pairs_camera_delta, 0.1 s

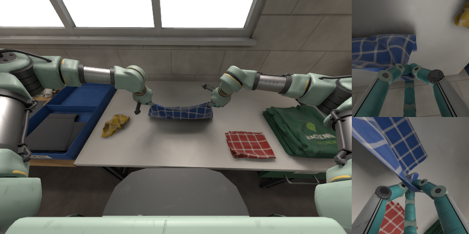R 211 -70 647, 1 27 96, 87 -47 12, 0, tips 0 -5 147, 8 6 148, -6 3 148. L -157 -79 654, -1 25 97, -94 34 -10, 0, tips 0 5 148, 3 -5 148, -9 -7 149. Base. Head 0 49. Camera 1429, 0 -66 -75

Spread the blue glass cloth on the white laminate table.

R: position x=-1 y=+39 z=+1 rotation rx=-1.6 ry=+0.0 rz=+0.0 grip=+25 thumb thumb_x=+0 thumb_y=+21 thumb_z=-14 index index_x=-28 index_y=-17 index_z=-22 middle middle_x=+26 middle_y=-15 middle_z=-21 | L: position x=-1 y=+39 z=+0 rotation rx=-1.0 ry=+0.0 rz=+0.0 grip=+29 thumb thumb_x=+0 thumb_y=-24 thumb_z=-15 index index_x=-25 index_y=+17 index_z=-21 middle middle_x=+29 middle_y=+19 middle_z=-22 | base forward=+0 left=+0 turn_left=+0.0
